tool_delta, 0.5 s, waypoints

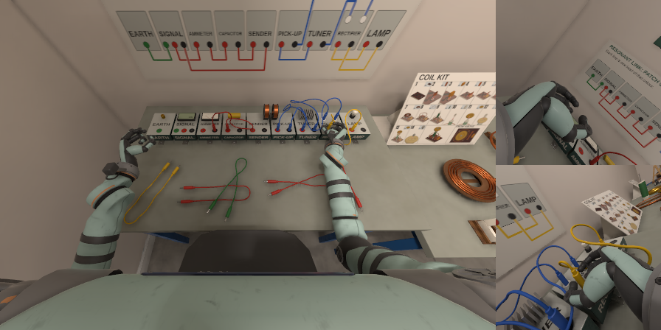R 338 509 495, -28 20 94, 96 0 28, 13, tips 15 21 90, 15 56 91, 5 36 60. L -291 377 329, 65 0 76, 76 0 -65, 11, tips 15 -23 90, 14 -57 91, 5 -37 62. Base. Head 0 55. Camera 576, 0 87 50, 100 0 0

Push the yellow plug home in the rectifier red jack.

R500500497500500500496t500503501i500498501m500501502 L500500500500500500501t500500500i499499500m500500499 B500500500 E500499
